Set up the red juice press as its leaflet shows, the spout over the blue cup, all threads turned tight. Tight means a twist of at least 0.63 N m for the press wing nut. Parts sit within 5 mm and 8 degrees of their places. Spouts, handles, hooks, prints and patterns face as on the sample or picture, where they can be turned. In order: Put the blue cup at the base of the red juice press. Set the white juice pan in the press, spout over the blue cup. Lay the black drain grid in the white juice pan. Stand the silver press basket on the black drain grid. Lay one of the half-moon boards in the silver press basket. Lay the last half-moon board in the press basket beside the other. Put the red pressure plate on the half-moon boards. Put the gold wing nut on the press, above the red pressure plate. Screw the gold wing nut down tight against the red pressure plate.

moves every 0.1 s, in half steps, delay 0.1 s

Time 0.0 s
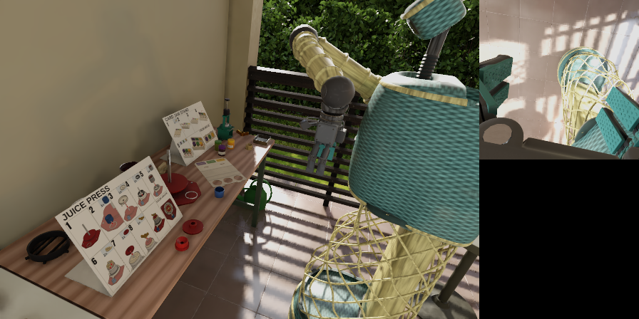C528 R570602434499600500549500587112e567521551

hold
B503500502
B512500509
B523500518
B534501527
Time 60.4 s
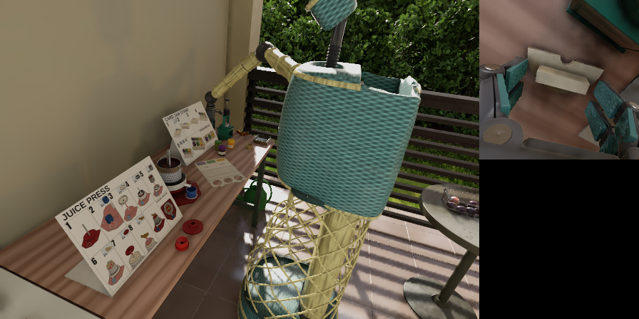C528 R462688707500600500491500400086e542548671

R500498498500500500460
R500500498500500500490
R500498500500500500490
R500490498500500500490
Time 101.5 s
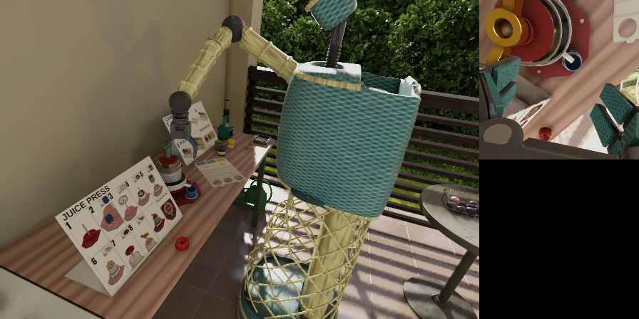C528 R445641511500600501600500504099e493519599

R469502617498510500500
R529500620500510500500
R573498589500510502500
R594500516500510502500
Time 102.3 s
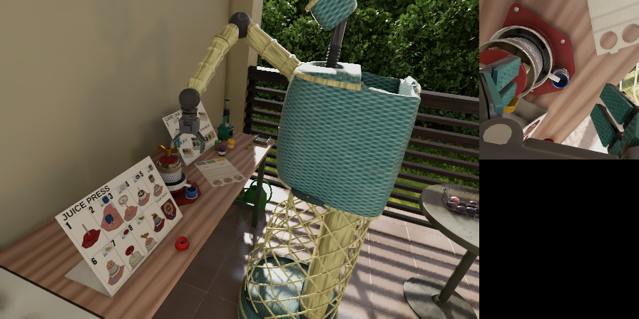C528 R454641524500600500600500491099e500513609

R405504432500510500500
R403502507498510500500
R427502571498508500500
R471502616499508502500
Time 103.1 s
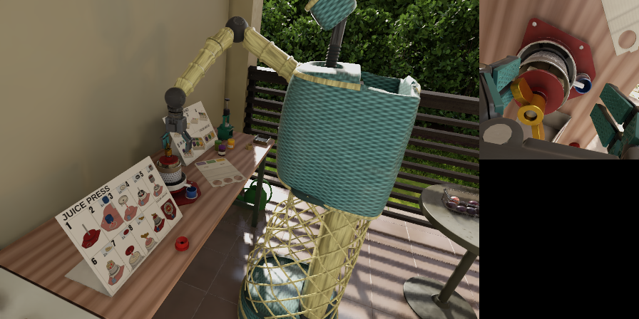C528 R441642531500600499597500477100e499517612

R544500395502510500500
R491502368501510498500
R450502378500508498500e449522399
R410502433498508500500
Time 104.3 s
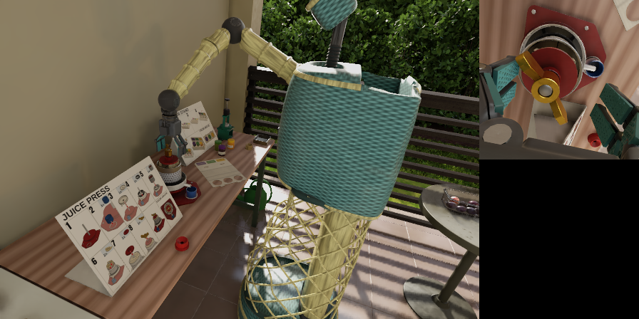C528 R434643521500600500592500461099e494520602

hold
R501498504
R500498502
hold
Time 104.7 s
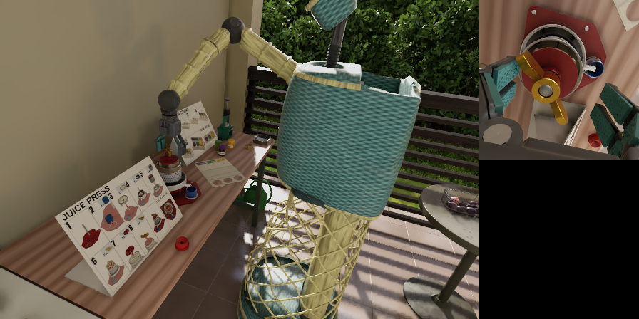C528 R434643521500600500592500461099e494520602

hold
R527500545500484500500e524488541
R557500581500470500500e546484577
R586498565500464500500e547482573
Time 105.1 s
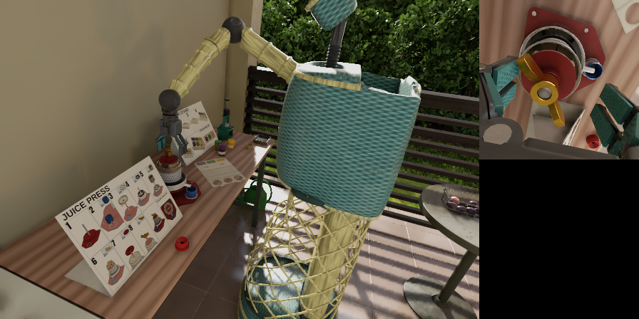C528 R436643525500600500594500465099e496519605

R597498520500464500500e532480539
R571500460500464498500e502488493
R535500417501464498500e475504457
R505502402501464498500e460516438
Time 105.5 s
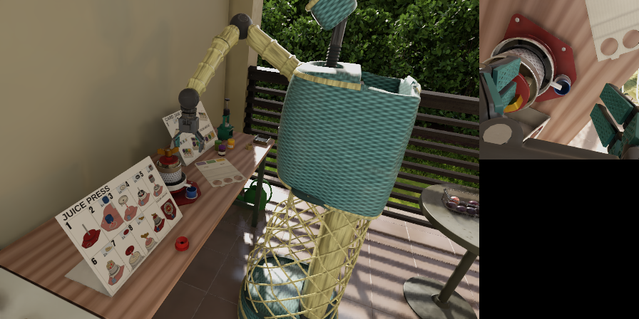C528 R453642530499600499600501492099e502515614

R484502409500464500500
R447502443498464500500
R414502484498464500500
R408502543500464500500
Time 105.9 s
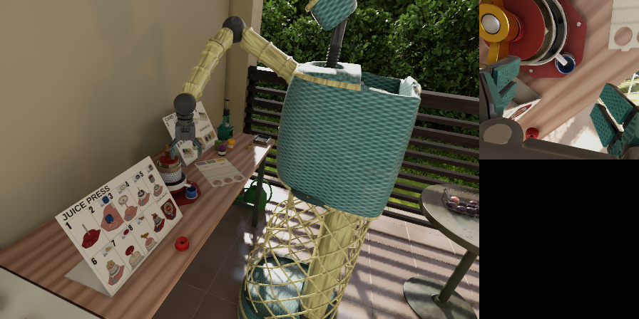C528 R449643512500600500598500519099e494520603

R425504582500460500500
R456500562498438500500e507536554
R478498520498412500470e499534529
R486496493500400502500
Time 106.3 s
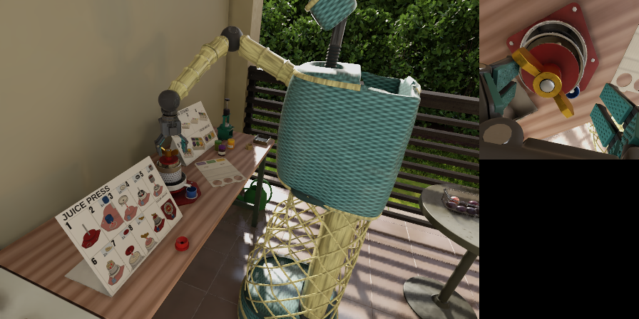C528 R434643524501600499586500552099e493530612

R487500489500398502500
R490498494500398502500
R494498499498404500460
R498498499498440500460
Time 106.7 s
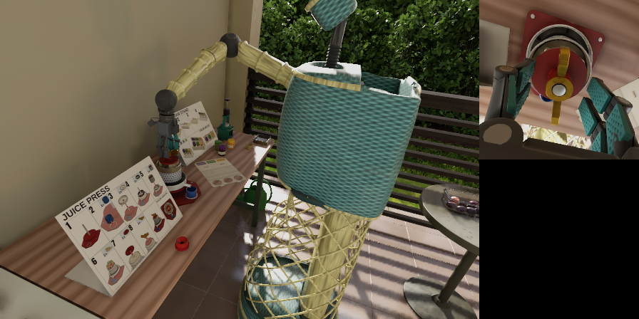C528 R431643523500600500527500596069e491538615

R499500496500480500460
R501500498502498500467
R502500500500500500500
hold
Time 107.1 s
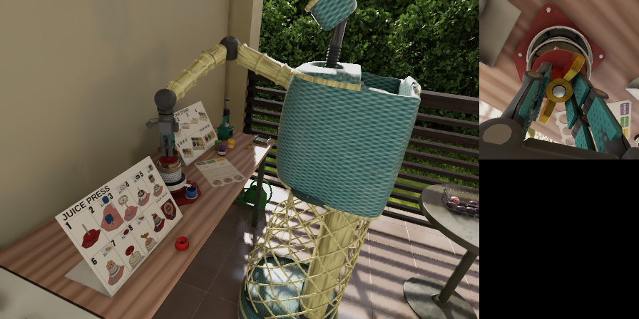C528 R430642523500600500500500600030e491541616

hold
hold
hold
hold
R502500500500530500500
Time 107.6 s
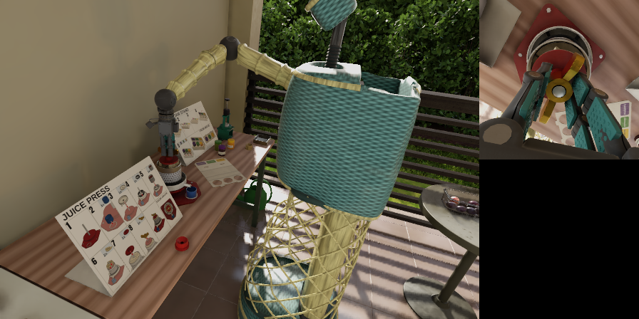C528 R430642523500600500500500600029e491541617

R502502500500562500500
R502502500502584500500e502468481
R500502500502598500500
R500502500502604500500
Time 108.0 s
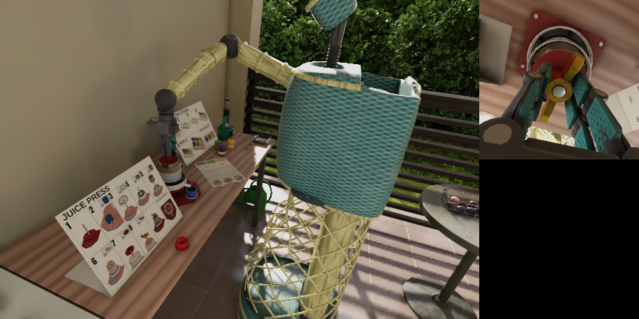C528 R430642523500600499537501593029e491538615

R500502500501604498500
R500502500501604498500e503460468
R500502500501604498500
R500502500501604498500
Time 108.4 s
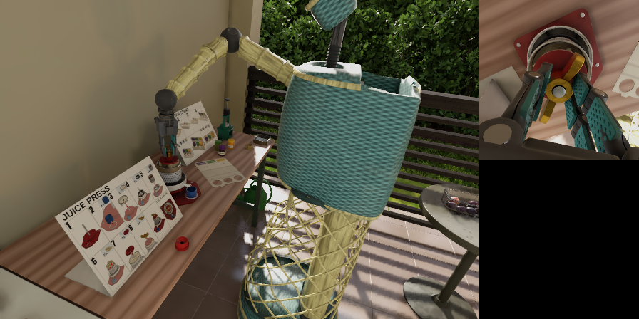C528 R430643522500600499592501540029e492530610

R500502500501604498500
R500502502501604498500e506456457
R500502502501602498500
R500502502501602498500
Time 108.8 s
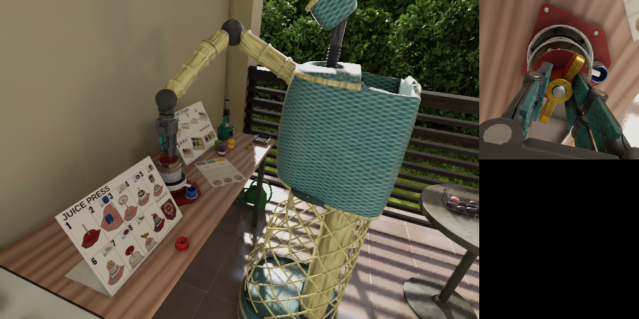C528 R430643522499600499593501464029e493521602

R500502502501600496500
R500502502501584496500e505466453
R502502501501560498500
R502502501501532498500
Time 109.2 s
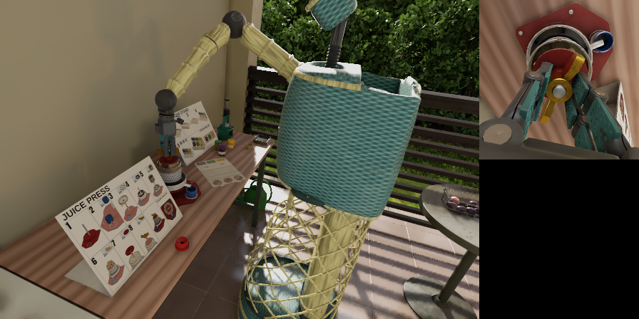C528 R430643522500600499547500412029e495512593

R502502501502512500500
hold
hold
R502502501502520500500
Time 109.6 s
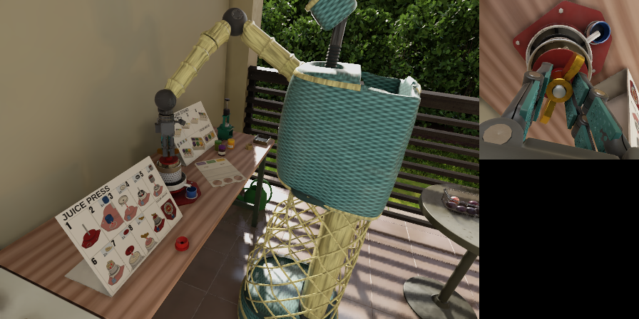C528 R430643522500600500533500406029e495510590

R502502501502542500500
R502502501502560500500
R502502501502570500500
R502502501502574500500e508472449
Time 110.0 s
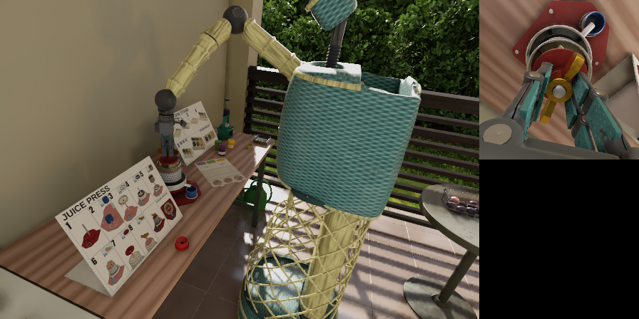C528 R430643522500600499506499400029e496508586

R502500501502572500500
R502500501502560500500e503490477
R502500501501546498500
R504500501500528498500
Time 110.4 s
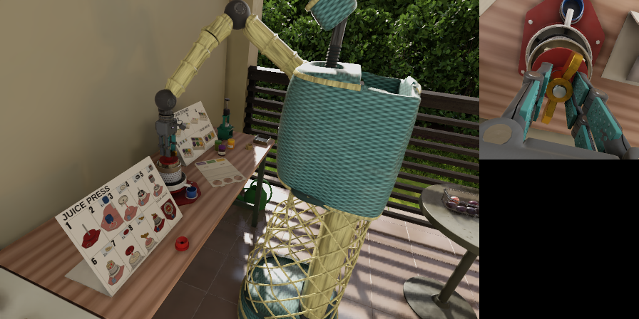C528 R430643522500600500458500409030e497503579

R504500499
hold
R502500500500500500500
hold
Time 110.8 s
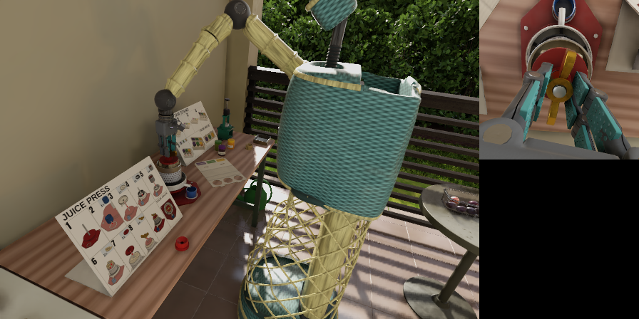C528 R430643522500600500447500415029e498503578

hold
R502500500500516500500e499502504
R502500500500536500500e498506509
R502500500500552500500e500500500
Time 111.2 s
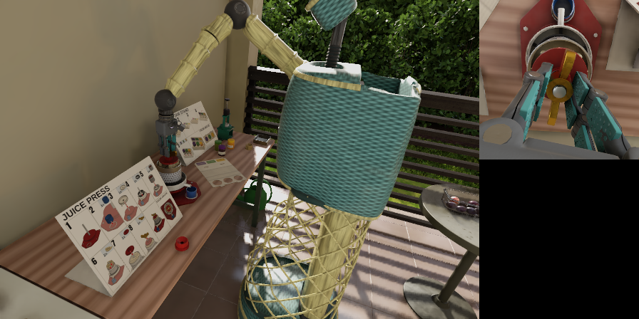C528 R430643522500600500443500418029e498503578

R500500502500560498500e500500500
R500500502500554498500e500500498
R500500502500544500500e500500500
R502500500502526500500
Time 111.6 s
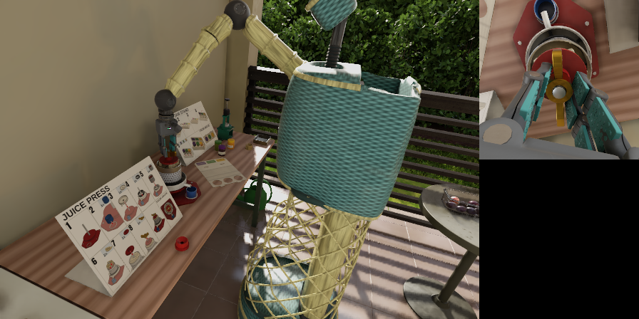C528 R430643522500600499418500443030e497503579

hold
hold
R502500500500488500540
R502500500500466500500
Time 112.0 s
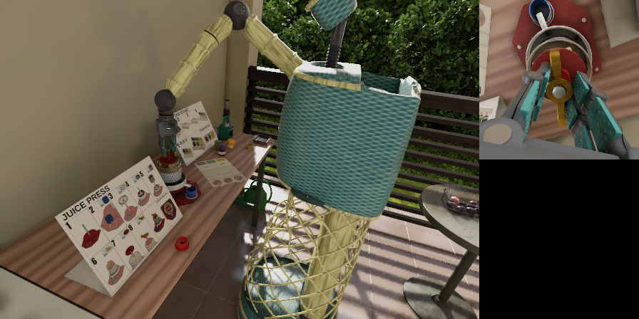C528 R430643522500600500414500449030e497504579

R500500500500472500500
R500498500
R500482498
R500464498
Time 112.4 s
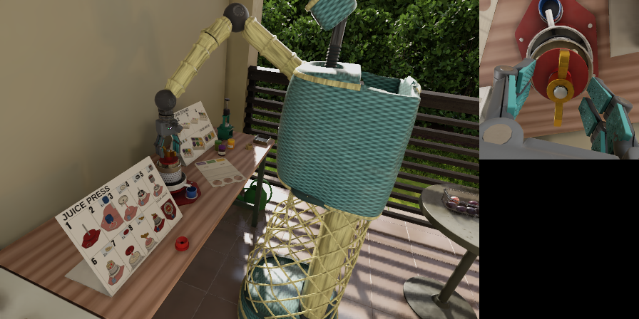C528 R430643523500600500425500434070e497506583

R500442500
R504426501500500500540
R518422498500500500540
R538428495500500500540
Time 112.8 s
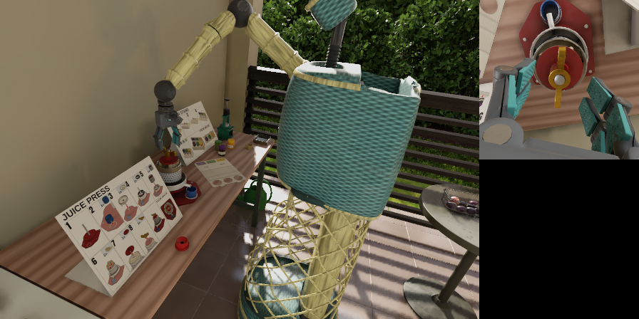C528 R430631523500600500424500435070e501500585

R560440492500500500531
R572452493
R562468493
R542480494
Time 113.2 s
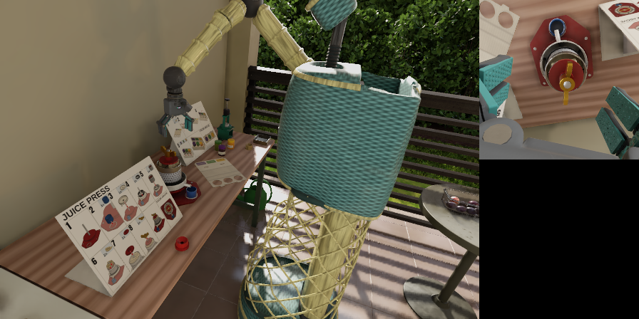C528 R442618521499600500424499435112e512489588

R520492497
hold
hold
hold
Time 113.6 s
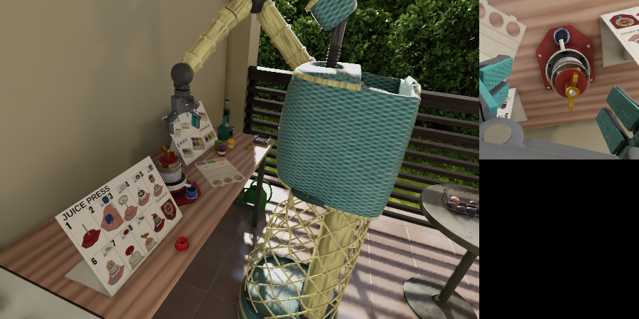C528 R448616520500600500424500434112e515486589

hold
hold
R500500498
R499500496
R499500496
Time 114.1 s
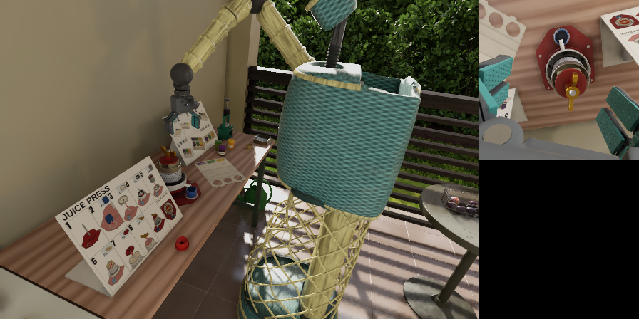C528 R448616520500600500424500434112e515486589

hold
hold
R500500500
hold
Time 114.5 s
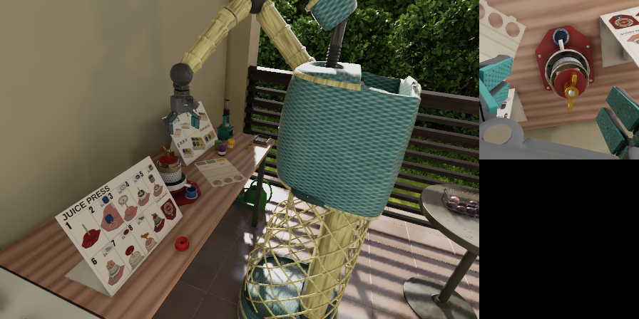C528 R447616520500600500424500434112e515486588

hold
hold
hold
hold
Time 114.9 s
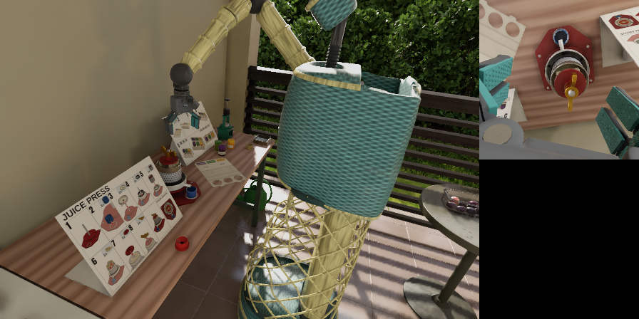C528 R447616520500600500424500434112e515486588

done
